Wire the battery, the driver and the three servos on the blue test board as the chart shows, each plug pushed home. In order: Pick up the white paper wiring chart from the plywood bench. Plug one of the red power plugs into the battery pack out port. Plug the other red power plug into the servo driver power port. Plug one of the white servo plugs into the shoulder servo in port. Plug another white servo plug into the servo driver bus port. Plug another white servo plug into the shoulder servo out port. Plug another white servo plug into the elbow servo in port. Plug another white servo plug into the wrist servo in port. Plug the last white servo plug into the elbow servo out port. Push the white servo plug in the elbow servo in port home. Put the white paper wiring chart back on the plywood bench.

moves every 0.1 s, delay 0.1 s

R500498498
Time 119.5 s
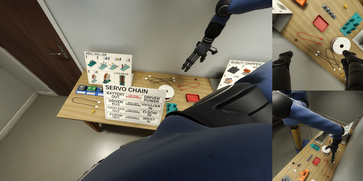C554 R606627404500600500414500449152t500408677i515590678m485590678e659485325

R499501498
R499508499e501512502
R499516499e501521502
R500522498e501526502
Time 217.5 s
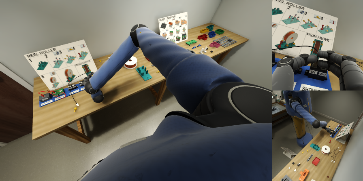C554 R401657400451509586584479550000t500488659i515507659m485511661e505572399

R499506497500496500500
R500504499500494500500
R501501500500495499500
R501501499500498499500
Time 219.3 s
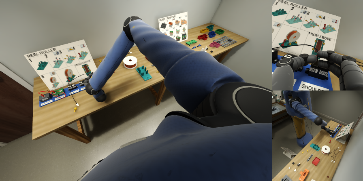C554 R401659400444509583580480556000t500487659i515507659m485511661e497563397

Rt500493501i500510501m500508500
Rt500494500
Rt500496500i500502500
Rt500499500
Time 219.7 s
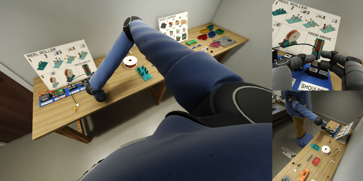C554 R401659399444509583580480556017t500479659i515519660m485518660e497563397

Rt500501500
hold
hold
R502498495t500499500i500502500m500501500
R504497492
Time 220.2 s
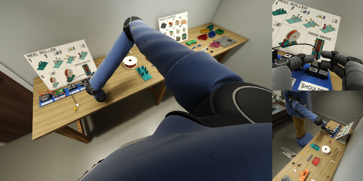C554 R401659399444509583580480556017t500480658i515519660m485519660e497563397

R506496488
R508494485t500499500m500501500
R511493481499500499500
R512491479498499498500
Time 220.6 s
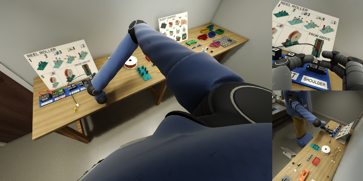C554 R405658394445510583580479556019t500478658i515520660m485520660e503567398

R511484479493498495500
R506479478488497491500
R496481476482494486500
R487487474478491482500
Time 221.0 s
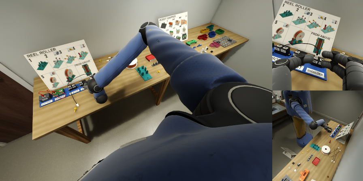C554 R408651386444527578576479561020t500478658i515521660m485521660e518571402

R484490475480490483500e497457505
R486493476483490485500e483431504
R485491479486490486500e491439502
R486495479484488483500
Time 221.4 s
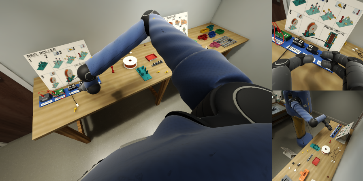C554 R402649376444558559561481577020t500478658i515521660m485521660e519558404

R484496477482483479500
R482494475482479477500
R480495473483477475500
R477496471485477473500
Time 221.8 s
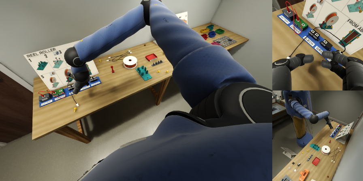C554 R396649365455584530534485593020t500478658i515521660m485521660e517544404

R476497471487478472500
R477499472487490473500
R479501472488508476500
R481506473490525481500e433493467
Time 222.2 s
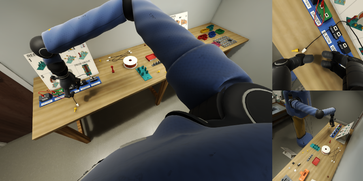C554 R389649353488599506510496599020t500478658i515521660m485521660e496536396

R483513475493537487500e447484470
R486515481496537493500e464482477
R492515489497527497500e482494488
R497513495498516499500e494505497
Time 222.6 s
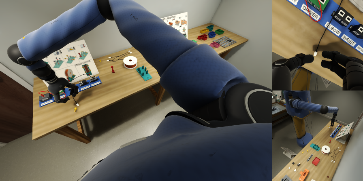C554 R383656344506600497555500583020t500478658i515521660m485521660e474531384

R500508498499508500500
R500503499
hold
hold
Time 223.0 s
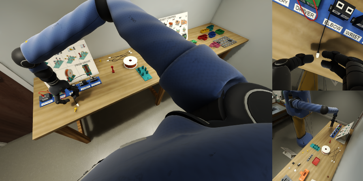C554 R383659343506600495564501577020t500478658i515521660m485521660e472533383

hold
R501516498501504500500
R502532497501507500500
R502537496500505500500
R501529498
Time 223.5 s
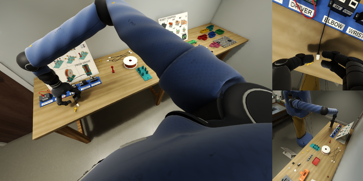C554 R383666343506600495568500574020t500478658i515521660m485521660e472538384

R501519498
R500510498
R500504498
hold
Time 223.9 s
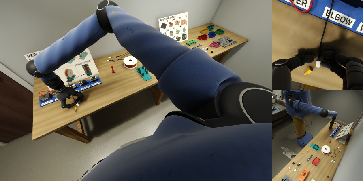C554 R384675342505600495569500572020t500478658i515520659m485521660e471545383

hold
R500500500i500501502
R501499500t500504501i500497502m500496500
R501499500t500505500i500497501m500495500
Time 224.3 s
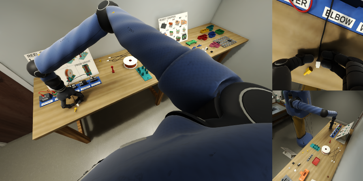C554 R384676343505600495569500572019t500478658i515519659m485521660e471545384

Ri500496501m500495500
Rt500504500i500496501m500495500
Rt500503500i500496501m500495500
Rt500503500i500496501m500495500
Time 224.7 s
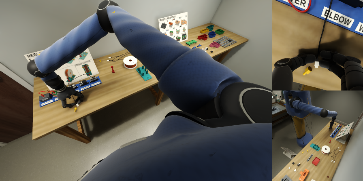C554 R384675343505600495569500572009t500484659i515515659m485515660e471545384

Rt500504500i500496501m500495500
Rt500504500i500496501m500498500
Rt500499500i500496501m500500499
Ri500495500
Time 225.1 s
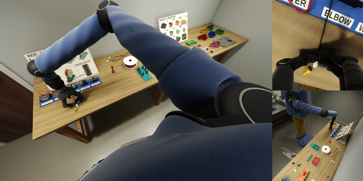C554 R384675343505600495569500572002t500487659i515510660m485512661e471545384

Ri500495500m500500499
Ri500495500
Rt500499500i500496500
Rt500502499i500501500m500499500
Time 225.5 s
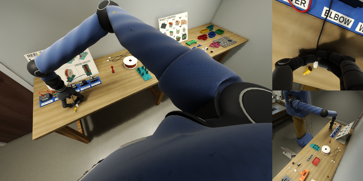C554 R384675343505600495569500572001t500485659i515505659m485512660e471545384

Rt500504498i500500499m500497499
hold
hold
Rt500502499m500498499
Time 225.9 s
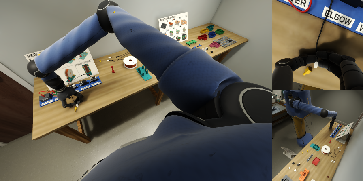C554 R384675343505600495569500572000t500486658i515505659m485511660e471545384

hold
Rt500502500i500500501
Rm500499500
Rt500502499m500498499
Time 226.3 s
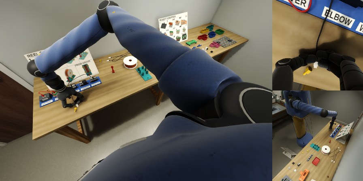C554 R384675343505600495569500573000t500486658i515505659m485511660e471545384

R500499499t500503499i500499500m500497499
R500498499
R500493499
R500488499
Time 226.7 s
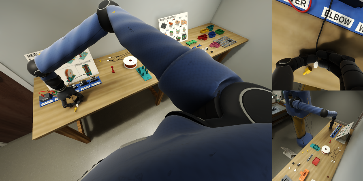C554 R384675343505600495569500573000t500487659i515505660m485511660e472545384

R499485498t500503498i500498499
R500485498
R500489499
R500493500
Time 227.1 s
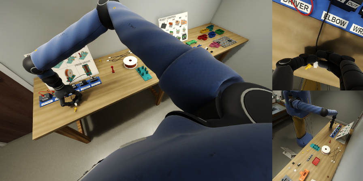C554 R384669343505600495569500573000t500487658i515505659m485511660e472541384

R499496499
R499497499
hold
hold
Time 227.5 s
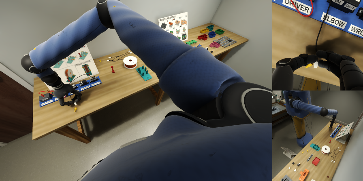C554 R384668343505600495569500573000t500487658i515505659m485511660e473540384

hold
R500491498503505501500
R500483498506508504500
R500473497512504511500
R499468498517497519500
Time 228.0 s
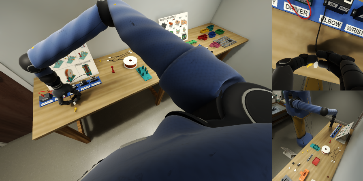C554 R384665343502600499573499568000t500487658i515505659m485511660e474537385

R495466500517489524500
R490469502515482526500
R483475506514480526500
R477482509514482527500
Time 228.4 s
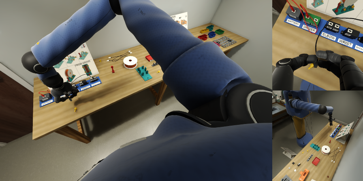C554 R381651344468593519562505578000t500487658i515505659m485511660e485527390

R474489510515489527500e534526518
R473495510517495527500e521535513
R471499510519503525500
R471503512521511523500
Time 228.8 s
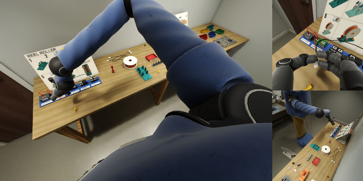C554 R368645348433568528545507589000t500487658i515505659m485511660e496535396

R470506514522517520500
R471510515522521516500
R474512515522522512500
R478514514521522509500
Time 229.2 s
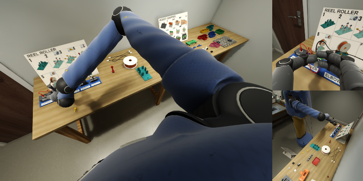C554 R356646356428536560563496578000t500487658i515504659m485511660e483556391

R482514513518520507500
R488513511513515504500
R492510509509510502500
R496507506505505501500m500497499
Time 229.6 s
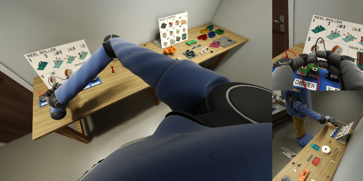C554 R349651363446512583582487556000t500487658i515504659m485511660e469579378

R497503502
hold
hold
R500500499
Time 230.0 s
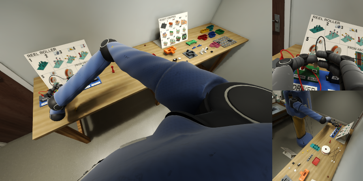C554 R347653365449508586585486551000t500487658i515504659m485511660e466581376

hold
hold
hold
R500502500
R499506501
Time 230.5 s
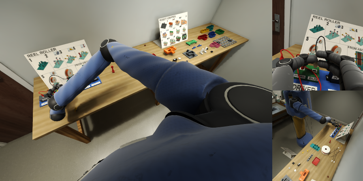C554 R347653366449508586585486551000t500487658i515504659m485511660e466581376

R499509502
R499508502
R499505500
hold
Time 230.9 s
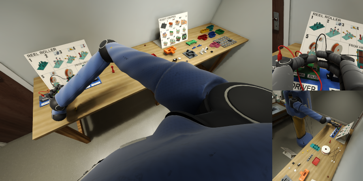C554 R347657367449508586585486551000t500487658i515504659m485511660e465581375

hold
hold
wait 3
R502500499498500502500
R503500500497500504500
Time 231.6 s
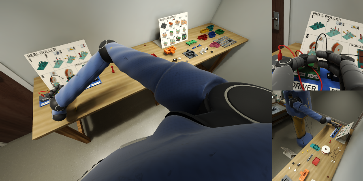C554 R347657367449508586585486551000t500487658i515504659m485511660e465581374

R502500501498500504500
R500501500499500502500
R499501500
R499501500
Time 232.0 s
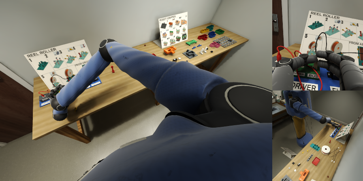C554 R348658367449509586585491552000t500487658i515504659m485511660e465581375

R499501500
R499501499
R499501500
hold
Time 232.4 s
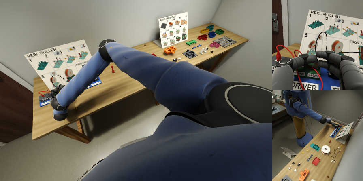C554 R347659368449509586585492552000t500487658i515504659m485511660e465581375

R500501499
hold
R500501498
hold
